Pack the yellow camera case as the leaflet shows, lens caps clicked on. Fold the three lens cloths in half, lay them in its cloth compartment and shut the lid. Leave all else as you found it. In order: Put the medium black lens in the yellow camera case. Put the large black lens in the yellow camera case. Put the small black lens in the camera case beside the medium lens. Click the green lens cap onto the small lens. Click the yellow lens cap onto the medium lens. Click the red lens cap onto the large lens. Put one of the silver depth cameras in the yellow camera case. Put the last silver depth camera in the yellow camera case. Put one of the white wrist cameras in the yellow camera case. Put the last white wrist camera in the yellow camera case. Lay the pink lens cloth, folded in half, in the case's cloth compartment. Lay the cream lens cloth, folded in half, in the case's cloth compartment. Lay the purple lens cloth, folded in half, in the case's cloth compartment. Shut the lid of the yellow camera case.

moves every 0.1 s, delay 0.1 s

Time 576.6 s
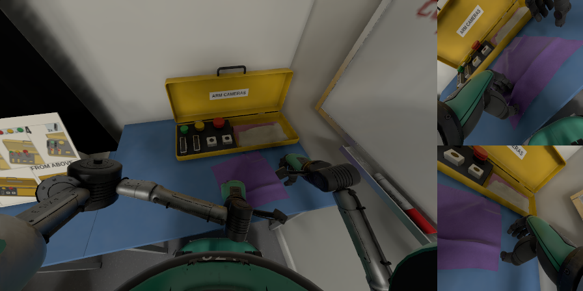C552 R560620310500600499504501600046t515517625i521578625m504577625r487578622l473580609e581596208 L516634292500600501493501400042t516480624i521422626m504422625r487422622l472420609e431576283 E500546

Lt498512500
Lt498512500
Lt498512500
Lt499511500
hold
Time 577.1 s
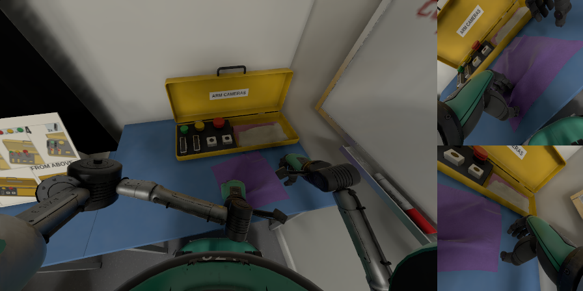C552 R560620310500600499504501600046t515517625i521578625m504577625r487578622l473580609e581596208 L516634292500600501493501400047t515485624i521422626m504422625r487422622l472420609e431576283 E500546

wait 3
Li500499499m500499500r500499500l500499500
L499503498
L500504498
L500505498501500500500t500508501r500499500
hold
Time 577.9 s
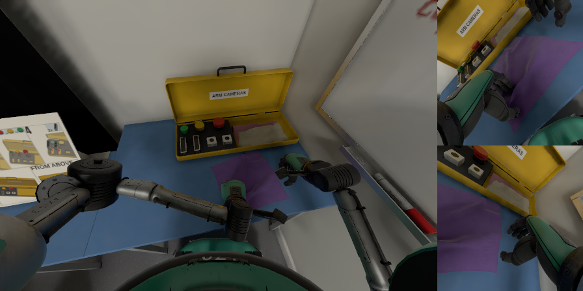C552 R560620310500600499504501600046t515517625i521578625m504577625r487578622l473580609e581596208 L516634293500600501493501400050t514486624i521421625m504421625r487422622l472419609e431576283 E500546

L499505498t501507501
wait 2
Lt501498500i500504500m500505500r500505500l500506500
Lt501496500
Li500504501m500505500r500505500l500506500
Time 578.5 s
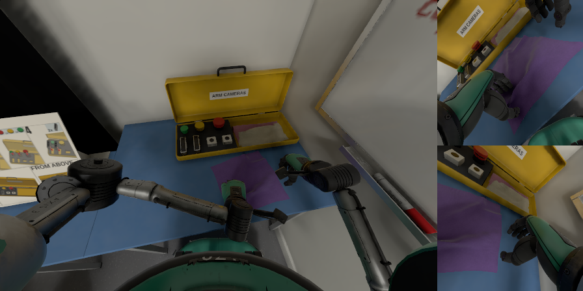C552 R560620310500600499504501600046t515517625i521578625m504577625r487578622l473580609e581596208 L516634293501600501493501400049t514486625i521422625m504422625r487422622l472420609e431576283 E500546

Lt501496500i500504500m500505500r500505500l500506500
Lt501495500i500504500m500505500r500506500l500505500
Li500505500m500505500r500506500l500505500
Li500504500m500505500r500506500l500505500
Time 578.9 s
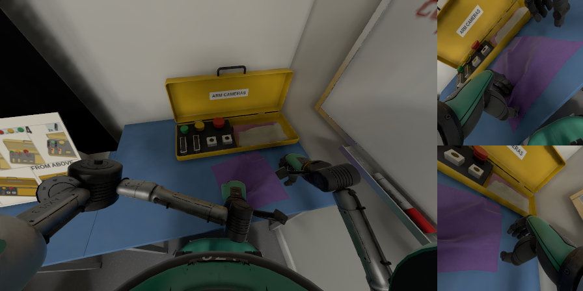C552 R560620310500600499504501600046t515517625i521578625m504577625r487578622l473580609e581596208 L516634292501600501493501400040t514483624i521427625m504429625r487429622l473428609e431576283 E500546

Lt502495500i500504500m500505500r500506500l500505500
Lt502494500i500505500m500505500r500506500l500505500
Lm500505500r500506500l500505500
Lt501493500i500504500m500505500r500506500l500505500
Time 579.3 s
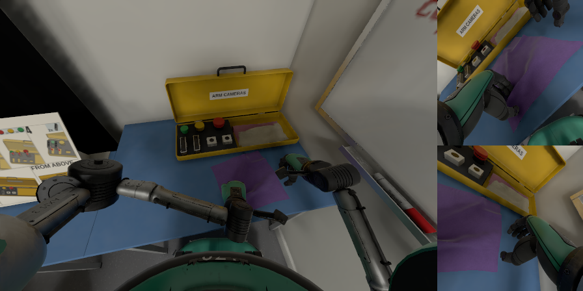C552 R560620310500600499504501600046t515517625i521578625m504577625r487578622l473580609e581596209 L516634292501600501493501400034t514483624i521432625m504435625r487436622l473434609e431576283 E500546

Li500505500m500505500r500506500l500505500
Lt501492500i500505500m500505500r500506500l500505500
Lt502491500i500505500m500505500r500506500l500505500
Li500505500m500505500r500506500l500505500
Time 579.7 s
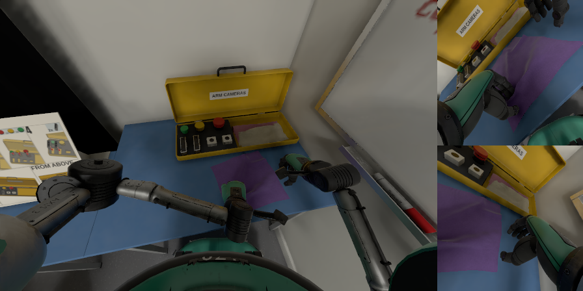C552 R560620310500600499504501600046t515517625i521578625m504577625r487578622l473580609e581596209 L516634292501600501493501400027t513482625i521438625m504441625r487444622l473440609e431576284 E500546

Lt502489500i500505500m500505500r500506500l500505500
Lt502488499i500505500m500505500r500506499l500505500
Lt502487499i500506500m500506500l500505500
Lt502485499i500506500m500506500l500505500
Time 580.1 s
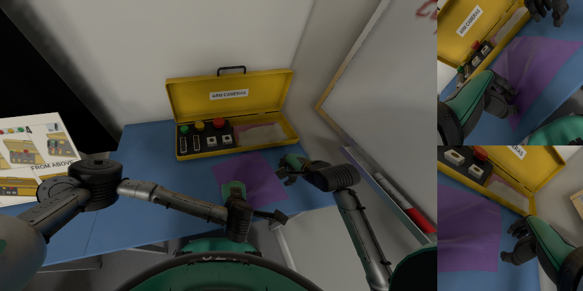C552 R560620310500600499504501600046t515517625i521578625m504577625r487578622l473580609e581596209 L516633292501600500493500400020t513480626i521444626m504447626r487451622l472446609e431576284 E500546

Lt502490499i500506500
Li500507499
Lt503477495i500508497m501504498
Lt504466491i499511496m501506497
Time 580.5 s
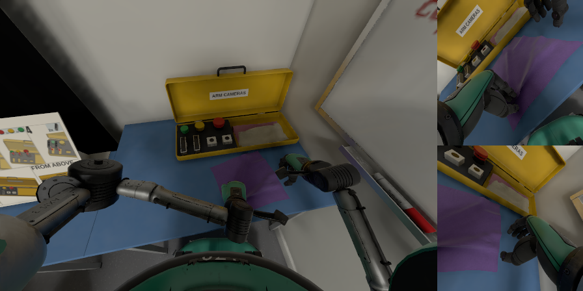C552 R560620310500600499504501600046t515517625i521578625m504577625r487578622l473580609e581596209 L516633292501600500493500400013t513479626i521451625m504453626r487453621l472451609e431576284 E500546

Lt505458486i498512494m501508495
Lt505465487m500505497
Li498510495
hold
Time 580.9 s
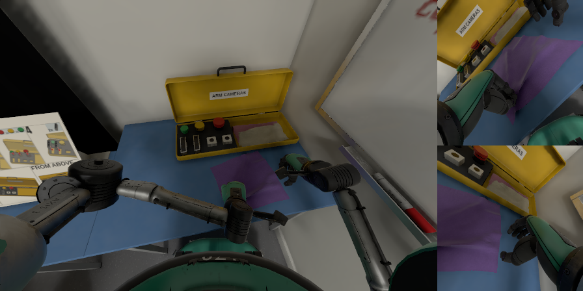C552 R560620310500600499504501600046t515517625i521578625m504577625r487578622l473580609e581596209 L516634292501600501493501400000t514462623i522456623m504457623r487453621l472451609e431576283 E500546

Lt504475489
hold
Li498512494
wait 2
L498501503
L498498503t505478490
L499494502t504479491i498511494m501503498
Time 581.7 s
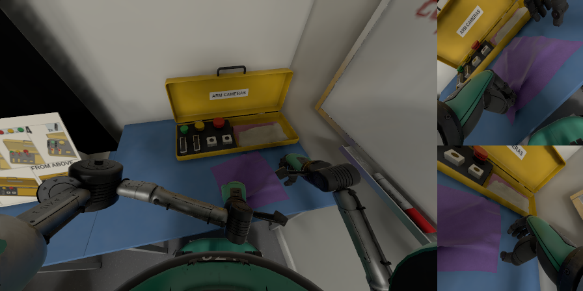C552 R560620310500600499504501600046t515517625i521578625m504577625r487578622l473580609e581596209 L516634292500600501493501400000t513460623i521455624m503457623r487453621l472451609e431576283 E500546

L501492500t504480492i498511495
L501492499t504481492i498511495
L501492499m502504498
L500492500i496510495e501495504
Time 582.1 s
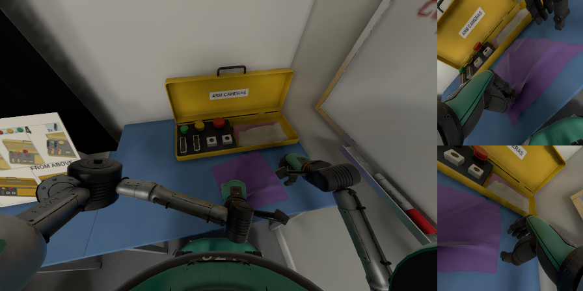C552 R560620310500600499504501600046t515517625i521578625m504577625r487578622l473580609e581596208 L516631292500600502493502400000t514457622i524455624m503455624r487453621l472451609e431576283 E500546

L500492500t504484494i498510496m501503498r500498500l500499500
Lt504487495i500507497m500501498r500496500l500496500
Lt503495498i503502499m499498499
Lt502504500i502498500m499497500
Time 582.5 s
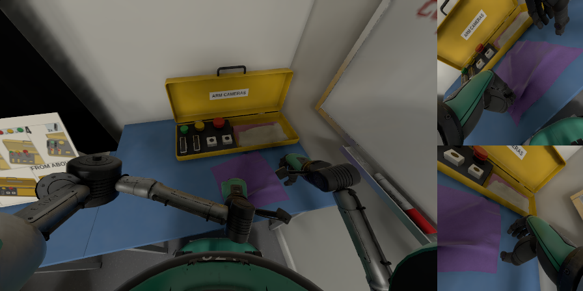C552 R560620310500600499504501600046t515517625i521578625m504577625r487578622l473580609e581596208 L516629292500600502493502400000t512457622i520452625m504453625r487451621l473450609e431574285 E500546

hold
Rt500497500i500502500m500503500r500502500l500503500 Lt501505501i500498501m500498501l500499500
R500499501t500491500i500508500m500508500r500508500l500508500 Lt501508502i501493502m499493502r500494501l499494501
R499499502t500486500i500513500m500513500r500513500l500510499 L499500499t500516502i501482502m500482501r500488501l498484501
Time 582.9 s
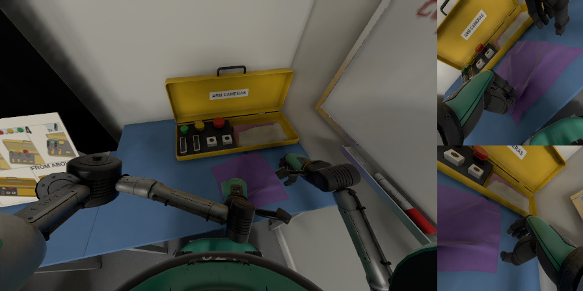C552 R560620310500600499504501600046t515516625i521578625m504578625r487579622l473580609e581596208 L516629292500600502493502400000t514460622i522450625m503450625r487449621l473447609e431575285 E500546

R499499503t500483500i500517500m500517500r500516500l500512498 L499501499t500520501i500477500m500478500r500477501l499478500
R499499503t500484500i500514500m500515500r500515500l500511496 Lt500517501i500480499m501484500r500482500l501481499
R499499503i500510500m500510500 L499501500t501509500i499488498m501489499r500488499l502490499
R499500502i500504500l500506498 Lr500495499l501495499
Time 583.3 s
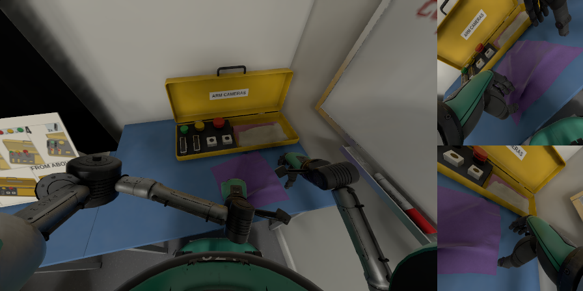C552 R560620311500600499504501600083t515498625i521596626m504595625r487596622l472594607e581597210 L516629292500600502493502400036t514479624i523428627m503429626r487429622l471426610e431575284 E500546

R499500502 L498501499i499499499
R499499503 L498501499499500500500i499500500l500499500
R499498503
R499499503 L499500500t500499500m500501500
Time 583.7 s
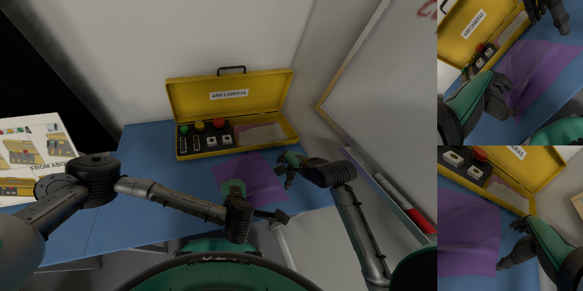C552 R559620312500600499504501600091t515493625i521600626m504600625r487600622l473598605e581597212 L515629291500600501493501400044t515483624i521424625m504424625r487424621l473422609e430575284 E500546

R498499503 L499501500500499500500
R498499503 L499501499
R499499502
R499499502 L499500499
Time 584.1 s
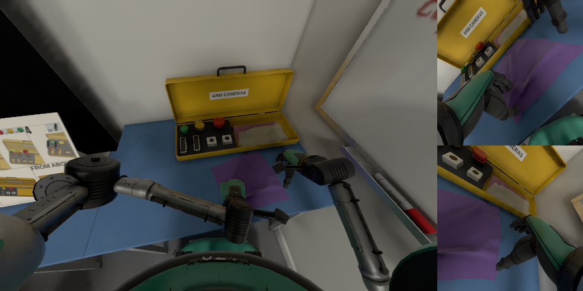C552 R559619313500600499504501600091t515493625i521600626m504600625r487600622l473598606e581598213 L515630291500600501494501400042t515482624i521424626m504425625r487424621l473422609e430575284 E500546

R499499503 L498501500
R499499503 L498502500
R499499503 L499505500
R499499502 L500508500
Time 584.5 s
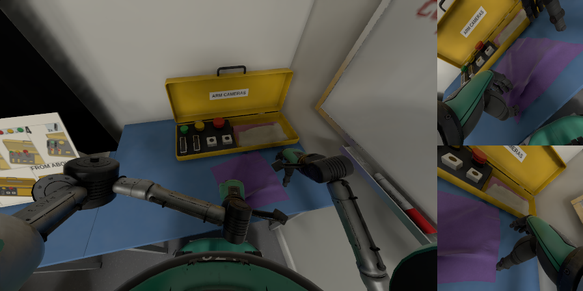C552 R558619314500600499504501600091t515493625i521600626m504600625r487600622l473598605e581598214 L514630291500600501494501400042t515482624i521424626m504425625r487424621l473422609e430575284 E500546

R499499502 L500508500
R499499503 L501506499
R499499503 L500504499
R499499503 L500504500
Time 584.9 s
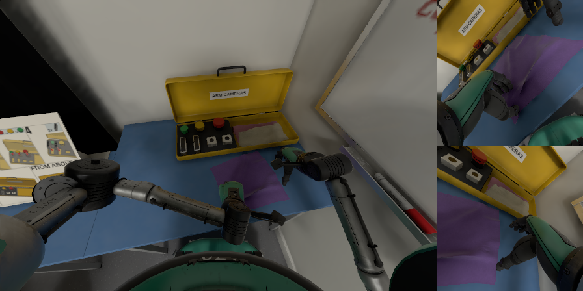C552 R558619316500600499504501600091t515493625i521600626m504600625r487600622l473598605e580598216 L514633291500600501494501400042t515482624i521424626m504425625r487424621l473422609e430576283 E500546

R499499503 L500504501
R499499503 L500505500t501503501i500497500m500497500r500497500l500497500
R499499503 L499506501500499501500
R499500503 L499506502500498501500t501504501i500496500m500496500
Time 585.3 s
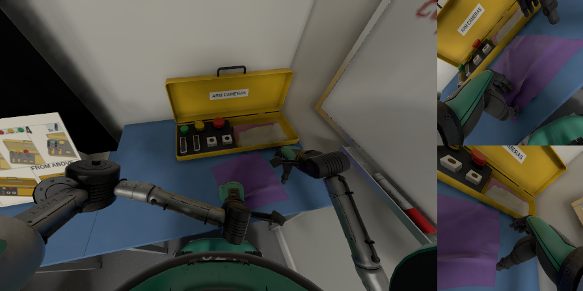C552 R557618317500600499504501600092t515493625i521600626m504600625r487600622l473598605e580599217 L514634291501600501494501400042t514482624i521425626m504425625r487424621l473421609e430576283 E500546

R499500503 L498506503500498500500t502507501i500494500m500496500r500497500l500497500
R499499503 L498506503500498500500i500495500m500498500l500498500
R499499502 L498506503500498501500t503509500i500492499m500495500r500495500l500496500
L498506503501498501500t502507500r500498500l500498500
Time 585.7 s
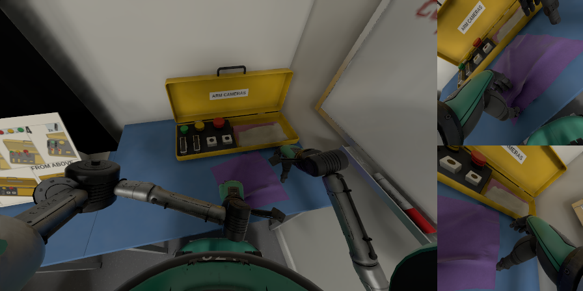C552 R557618318500600499504501600092t515493625i521600626m504600625r487600622l473598605e580599219 L514634292501600500497500400050t514486624i521420625m504421625r487420621l473418609e430577283 E500546

L498506503501497500500t503511500i500490500m500491501r500495500l500496500
L498506502t503508500i500497500m500493500r500498500l500498500
L498506502501498501500t503511500i500498501m500489501r500494500l500497500
L498506503501498501500t503510500i500502501r500498500l500498500
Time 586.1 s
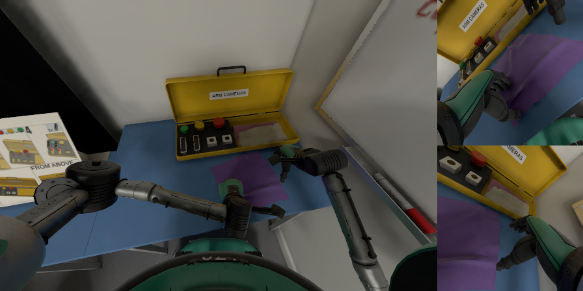C552 R557618318500600499504501600092t515493625i521600626m504600625r487600622l473598605e580599219 L514634294501600500499500400061t514490624i521412625m504418625r487415621l473413609e430577283 E500546

L499506502501498500500t503513499i500497500m500488500r500494500l500497500
L498506502500498500500t503511499i500498500r500497500l500497499
L498506502500498500500t504514499i500493500m500487500r501494500l500495498
L498506502501498501500t503512499i500495500e502500501
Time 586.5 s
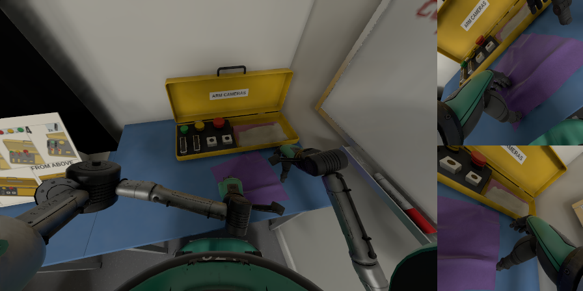C552 R557618318500600499504501600092t515493625i521600626m504600625r487600622l473598605e580599219 L514634295501600500502500400072t515497624i521412625m504409625r487410622l473410609e430577283 E500546

L498505503500497501500t501509499i500491500m499488500r500495500l499493497e502499501
L498506503t501508499i500493499m499491499r500496500l499493497
L498505503500498500500t500507499i500495500m499490500r500495500l499493497
L498505504499498500500i500497500m499489500
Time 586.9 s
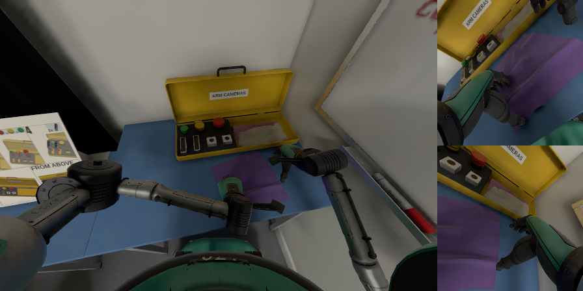C552 R557618318500600499504501600092t515493625i521600626m504600625r487600622l473598605e580599219 L513634296500600501505501400091t517509623i521404626m505403625r488405622l473408608e431577283 E500546

Lt499502500i500499500
L498504501t499493502i500503501m500499501r500504500l499500500
L498499502t499484503i500507501m500503501r500505500l499501501
L498494503t499481503i499509501m500504501
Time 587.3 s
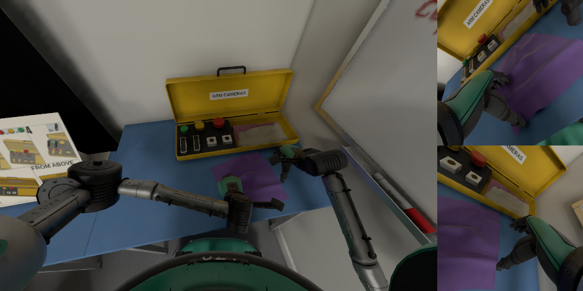C552 R557618318500600499504501600092t515493625i521600626m504600625r487600622l473598605e580599219 L513634297501600501506501400096t517511623i521402626m504400625r488402622l473405607e431577283 E500546

L498490507500501500500t499488502i500504500r499500500l500498499
L498489509500503500500t499502500i500496500m499500500r500496500l500496498
L498490511500504500500t499511498i500491499m500497499r500494500l500495498
L498490512500504500500r500495500l500496498
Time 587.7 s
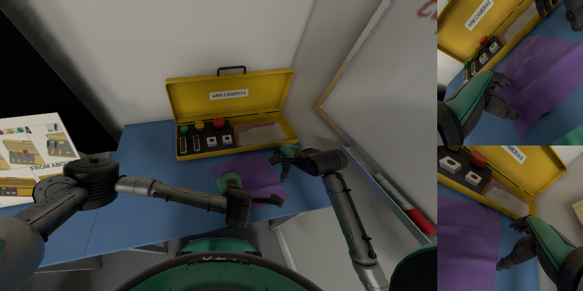C552 R557618318500600499504501600092t515493625i521600626m504600625r487600622l473598605e580599219 L512631299500600501505500400076t515496626i521408626m504403626r487405622l472404607e429575284 E500546

L499490512500504500500m500498500r500497500
L498491511500504500500
L499495506
L500498502
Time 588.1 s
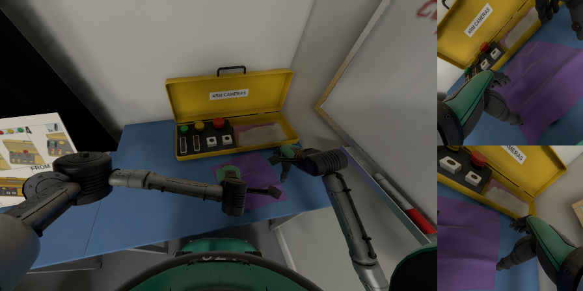C552 R557618318500600499504501600092t515493625i521600626m504600625r487600622l473598605e580599219 L512627304500600501499501400091t515506624i521401625m504400625r487400622l472400605e427572285 E500546

hold
hold
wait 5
L498500501t500494500i500505500m500505500r500505500
L497501502t500488500i500511500m500511500r500511500l500504502e497496502
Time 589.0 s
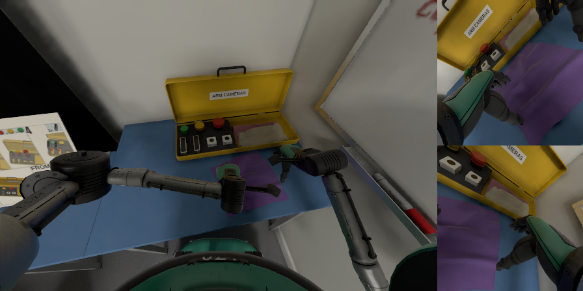C552 R557618318500600499504501600092t515493625i521600626m504600625r487600622l473598605e580599219 L512627304500600501498501400091t515506624i521401625m504400625r487400622l472400605e426572285 E500546

L496501502t500488500i500511500m500512500r500512500l500505502
L496502502t500489500i500511500m500512500r500512500l500505503
L496501502500501500500t500496500i500501500m500501500r500505500l500507503
L496501502t501482499i500509500m500505500r500505500l500511503
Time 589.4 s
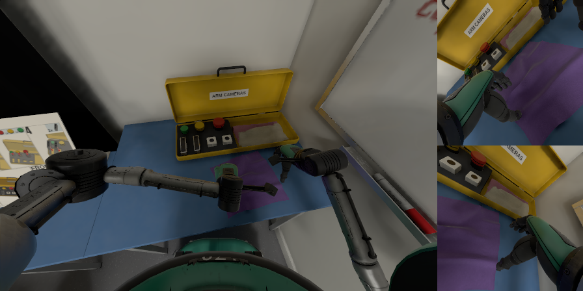C552 R557618318500600499504501600092t515493625i521600626m504600625r487600622l473598605e580599219 L510627305500600501498501400063t515492624i521414626m504414626r488414622l472405607e425570286 E500546

L497501502t500497500i500503500m500504500r500503500l500510502
L497502502t500499500i500504500
L496502502
L496501502t500502500
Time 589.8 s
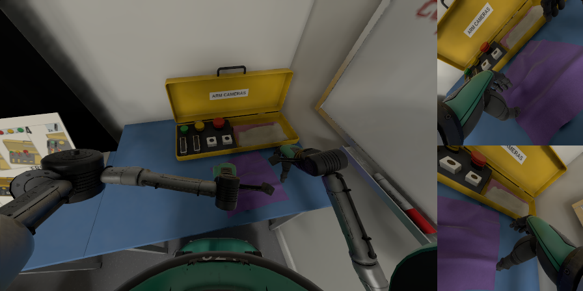C552 R557618318500600499504501600092t515493625i521600626m504600625r487600622l473598605e580599219 L509628306500600501497501400054t515487624i521418626m504418626r488418622l473416609e424570285 E500546

L496501502500501500500
L497501502
L498504502
L499507501
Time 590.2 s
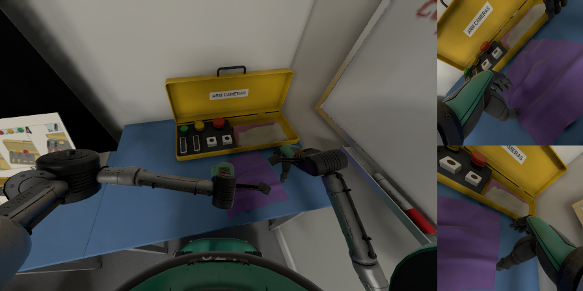C552 R557618318500600499504501600092t515493625i521600626m504600625r487600622l473598605e580599219 L507629307500600501496501400054t515487624i521418626m504418626r488418622l472416609e422570285 E500546

L500509500
L500509499
L500507499
L500505500
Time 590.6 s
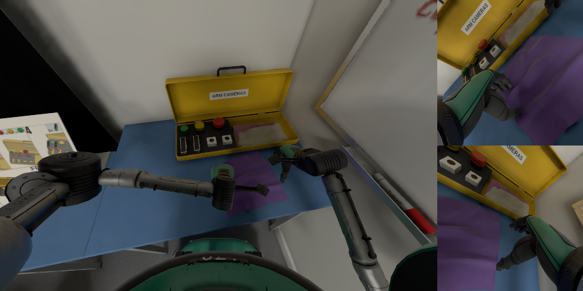C552 R557618318500600499504501600092t515493625i521600626m504600625r487600622l473598605e580599219 L507632307500600500496500400054t515487624i521418626m504418626r488418622l472416609e422571284 E500546

L500504500
L500504499
L500504499
L500505499
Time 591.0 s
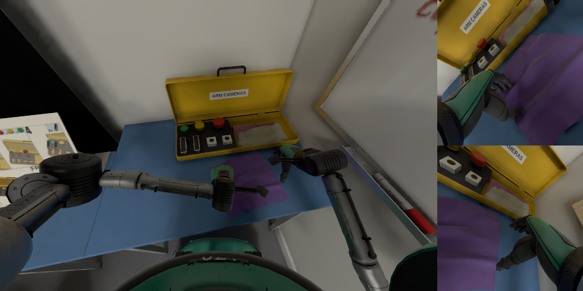C552 R557618318500600499504501600092t515493625i521600626m504600625r487600622l473598605e580599219 L507634307500600501496501400054t515487624i521418626m504418626r488418622l472416609e422572284 E500546

hold
R500500500 Lm500501500
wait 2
L500505499
L500506499t501497501i500503500m500503500r500503500l500502500
Lt501495500i500505500m500505500r500505500l500504500
Lr500505500l500504500
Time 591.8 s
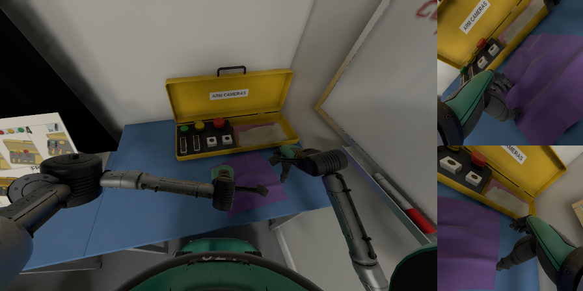C552 R557618318500600499504501600092t515493625i521600626m504600625r487600622l473598605e580599219 L507634307500600500496500400053t514487624i521420626m504419625r488419622l473417609e422572284 E500546

Li500505500m500505500r500505500l500504500
Li500505500m500505500r500505500l500504500
Lt502500500i500506500m500505500r500505500l500504500
Li500506500m500506500r500505500l500504500
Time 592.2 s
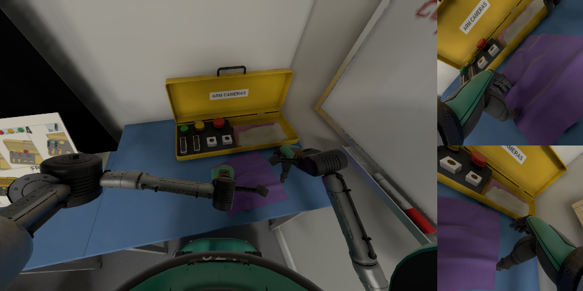C552 R557618318500600499504501600092t515493625i521600626m504600625r487600622l473598605e580599219 L507634307500600501496501400050t513488624i521423626m504422626r488426622l473422609e422572284 E500546

Li500507499r500505500l500504500
Li500507499m500506499r500505500l500504500
Li500507499m501501499r500505500l500504500
Li500505500r500505500l500505500
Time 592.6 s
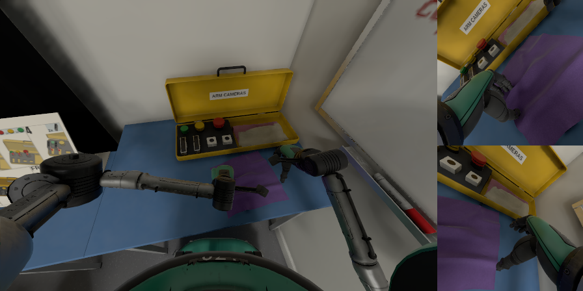C552 R557618318500600499504501600092t515493625i521600626m504600625r487600622l473598605e580599219 L507634307500600501496501400046t514489624i521430625m503425625r488432622l473427609e422572284 E500546

Lr500505500l500505500
Li500504500r500505500l500505500
Li500505500r500505500l500505500
Li500506500r500505500l500505500
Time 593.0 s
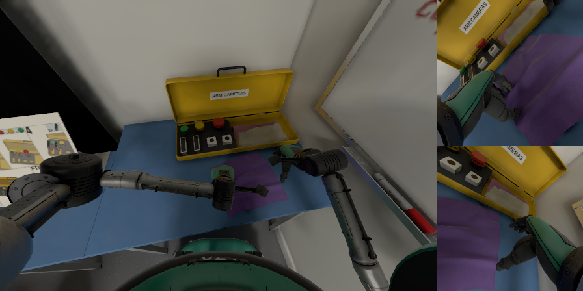C552 R557618318500600499504501600092t515493625i521600626m504600625r487600622l473598605e580599219 L507634307501600501496501400045t513488624i521432626m504425625r488438622l473433609e422572284 E500546

Lt502496500i500501499r500497500l500498500
Lt502485499i500506498m500503500r500494500
L499506498t503475496i500511496m500505499
Lt503470494i500514496m500507498
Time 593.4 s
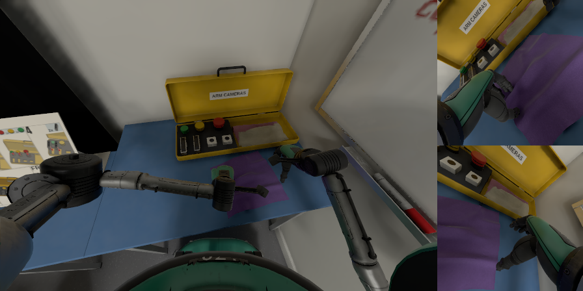C552 R557618318500600499504501600092t515493625i521600626m504600625r487600622l473598605e580599219 L507634307501600500496500400040t513486624i521435625m504426625r488436622l473433609e422572284 E500546

Lt504472494i500510497m500506499r500501500l500501500
Lt502483496i500508499m500507500r500504500l500504500
Lt501492498i500506499m500506500r500505500l500506500
Li500506499m500506500r500505500l500506500
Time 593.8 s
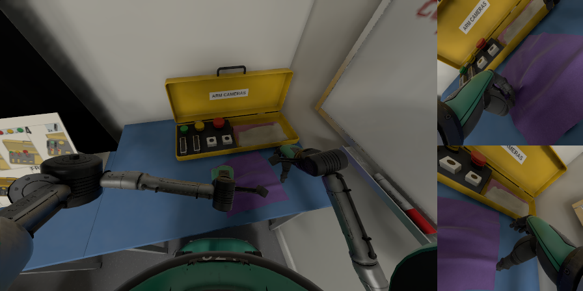C552 R557618318500600499504501600092t515493625i521600626m504600625r487600622l473598605e580599218 L507634307500600501496501400003t517458619i521447622m505432623r488437622l473434609e422572283 E500546

Lt501494498i499507498m500507499r500505500l500505500
Lt501493498i499507498m500508499r500505500l500504500
Li499508498l500504500
Lt501492497i500509497m500504500r500504500l500504500
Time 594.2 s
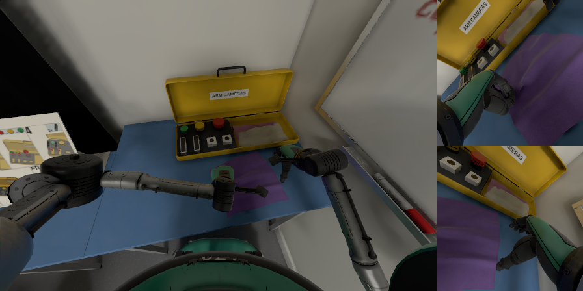C552 R557618318500600499504501600092t515493625i521600626m504600625r487600622l473598605e580599219 L507634307501600501496501400000t516457619i520448623m505440622r488443622l473441609e422572284 E500546

Lt502491497i500511497m500503500r500503500l500504500
Lt502490496m500503500r500503500
Lt502489496i499511496m500503500r500503500l500502500
R500500500 Lt502488496i499512496m500503500r500503500l500503500
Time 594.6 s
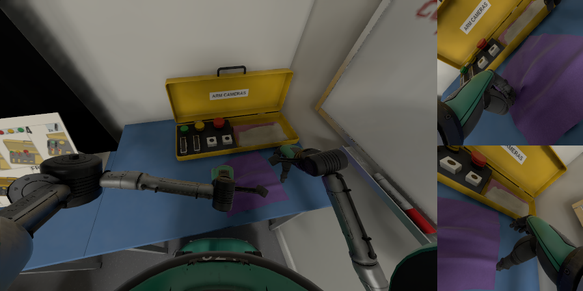C552 R557618318500600499504501600092t515493625i521600626m504600625r487600622l473598605e580599219 L507634307501600501496501400000t515457620i521450624m505444622r488447622l473445609e422572284 E500546

Li499513496m500503500r500503500
Lt502487495l500503500
Lt502486494i497514494m500503499r500503499l500503500
Lt502485494m500503499
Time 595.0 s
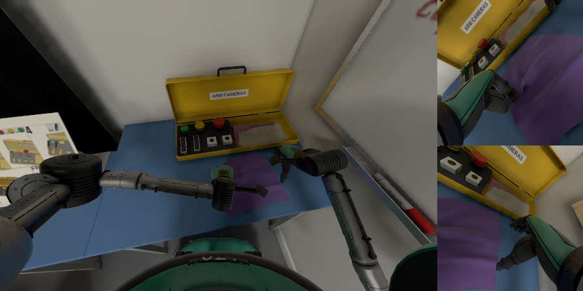C552 R557618318500600499504501600092t515493625i521600626m504600625r487600622l473598605e580599219 L507634307501600501497501400000t516457621i523452625m505446623r488450622l473448610e422572284 E500546

Li495512495r500502500
Lt502484493m500505499r500502500l500502500
hold
Li495511495
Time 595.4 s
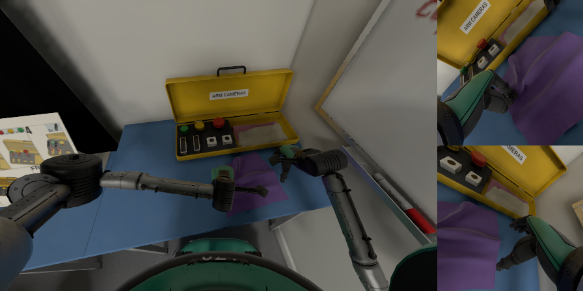C552 R557618318500600499504501600092t515493625i521600626m504600625r487600622l473598605e580599219 L507634307501600501496501400000t514456621i524454624m504445624r487452622l473451610e422572284 E500546

Lt504484494
Li496510495m500504499
Li495508496
Lm500505499
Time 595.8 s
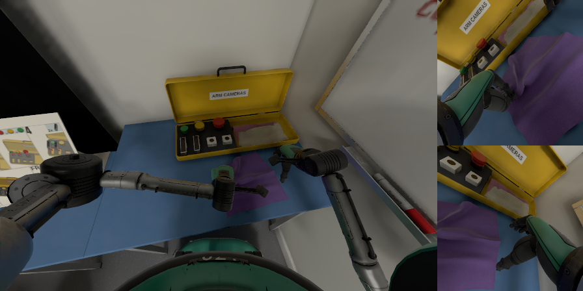C552 R557618318500600499504501600092t515493625i521600626m504600625r487600622l473598605e580599219 L507634307501600501496501400000t513452620i522456623m504447624r487453621l473451610e422572284 E500546

Lt505488494i497510495
Li496508496
Li496508496
Li498510495
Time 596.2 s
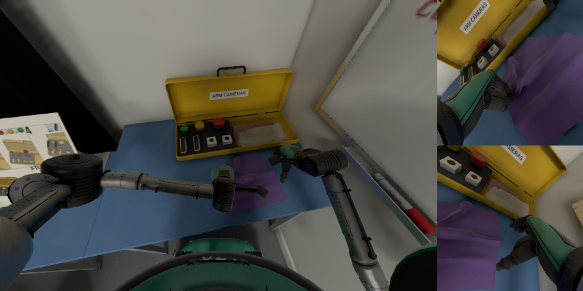C552 R557618318500600499504501600092t515493625i521600626m504600625r487600622l473598605e580599219 L507634307500600501496501400000t510452620i519456623m504447624r487453621l473451610e422572284 E500546

hold
Li499510495
L499503498t505489495i498508496
L499500498
L499500499500501500500t505489496m501505498
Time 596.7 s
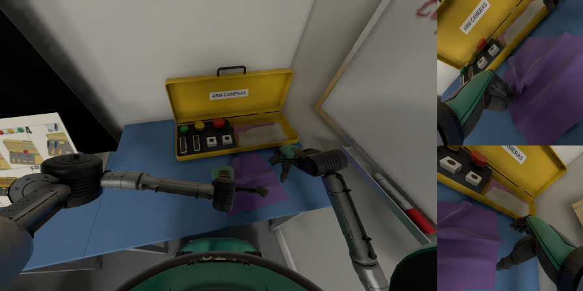C552 R557618318500600499504501600092t515493625i521600626m504600625r487600622l473598605e580599219 L507634307500600501496501400000t512451620i521458623m504447624r487453621l473451610e422572284 E500546

L499501499500501500500
Lt506490496
L500500500
hold
hold
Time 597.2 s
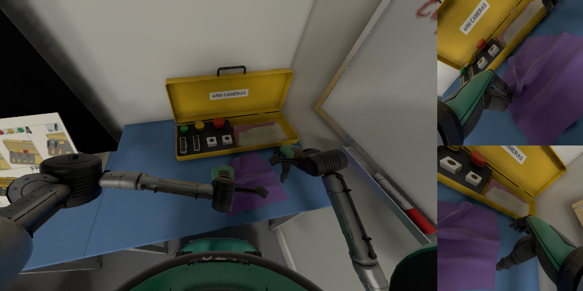C552 R557618318500600499504501600092t515493625i521600626m504600625r487600622l473598605e580599219 L507634307500600501495501400000t511451620i520457623m504446625r487453621l473451610e422572284 E500546

hold
L500500500
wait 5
L500497500
L500495500500501500500
L500493500
L500493500500501500500
